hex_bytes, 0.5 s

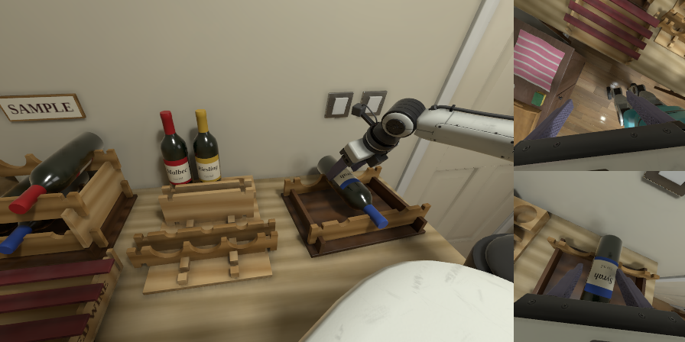R 264 377 552, -11 85 52, 92 -11 38, 80. L -390 157 -110, 0 100 0, 73 0 68, 128. Base. Head -43 34. Camera 515, 0 56 83, 100 0 0

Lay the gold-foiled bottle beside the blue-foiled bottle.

94F50972D74C8FD15D56D800800800800800800000800800800800800
